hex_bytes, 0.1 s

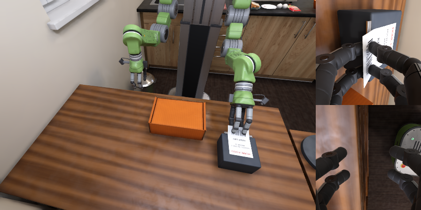R -121 549 630, 0 100 -3, 18 3 98, 56, tips 18 -36 147, 18 36 147, -18 36 147, -18 -36 147. L 286 513 297, -16 61 -77, -13 -79 -60, 0, tips 18 6 147, 18 -6 146, -18 -6 147, -18 7 146. Base. Camera 597, -3 76 65, 100 4 0

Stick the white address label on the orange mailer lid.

8008008008008008008DC80080080080080080080080080080080080080282F7C1800800800FFF800800800800800800800800800800800800800800800
